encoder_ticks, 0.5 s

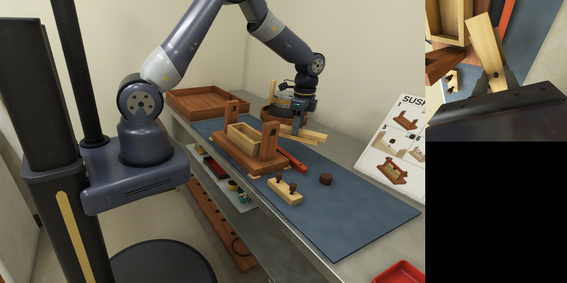R joints 16 46 75 0 59 52, 556 -142 137, 0 -1 -100, 92 38 0, 35. Torso joints 532. Base. Camera -109 -616 471, 49 74 -46, 84 -54 2
2228,2575,2898,2043,2717,2639,35,532,0,0,2048

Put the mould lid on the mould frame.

2109,2525,2967,2049,2701,3000,26,532,0,0,2048
